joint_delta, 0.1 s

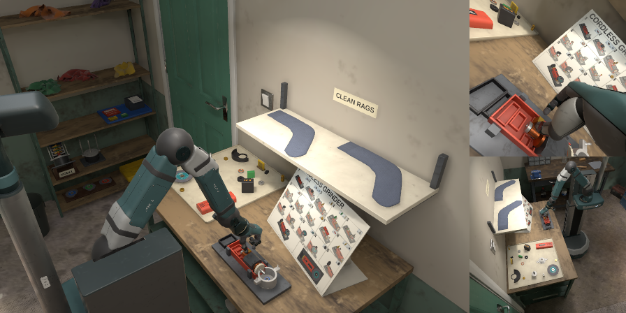R joints 90 34 126 -13 -1, 72 -474 66, -1 7 -100, 1 -100 -7, 9, tips 16 30 124, 15 64 125, 6 44 67. Torso joints 697. Base. Camera -781 152 1139, 70 -47 -54, -57 -82 -2

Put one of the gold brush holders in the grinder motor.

R500498502501500505t499495500i499500500m500500504 B500500500
